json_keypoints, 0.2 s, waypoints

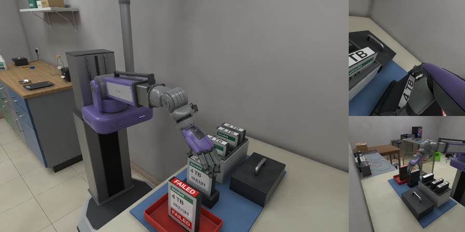R 688 1 995, -1 0 -100, 99 12 -1, 93, tips 15 -7 123, 21 105 117, 4 104 122, -13 99 119, -28 97 101. Camera 1049 -438 1431, -68 60 -42, 66 75 1
{"arm": {"points": [689.1, 0.6, 1115.2, 631.7, -5.6, 995.8, 744.1, 7.4, 994.6], "thumb": [15.3, -6.6, 122.8], "index": [21.2, 105.5, 117.0], "middle": [4.1, 103.8, 122.3], "ring": [-12.6, 99.0, 119.5], "little": [-28.2, 97.4, 100.7]}}

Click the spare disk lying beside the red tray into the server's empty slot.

{"arm": {"points": [688.4, 0.8, 1134.8, 637.4, -5.0, 1015.0, 738.5, 6.6, 1014.6], "thumb": [17.3, 41.7, 118.6], "index": [21.0, 83.9, 121.3], "middle": [4.1, 81.2, 122.3], "ring": [-12.7, 98.6, 119.4], "little": [-28.2, 96.8, 101.3]}}
